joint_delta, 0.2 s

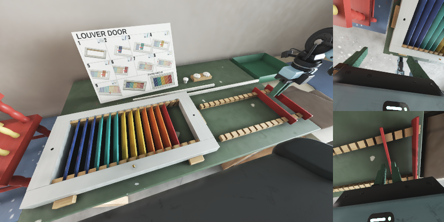R joints 141 85 -106 88 -88 95 2, 432 -597 924, -1 1 -100, 0 -100 -1, 16. L joints 147 79 -89 131 113 -107 55, 341 351 1029, 0 0 -100, 0 -100 0, 110. Torso joints 362. Base. Camera 203 -21 1257, 61 -18 -77, -28 -96 0

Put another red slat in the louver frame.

R495503498502492491499500 B500500500
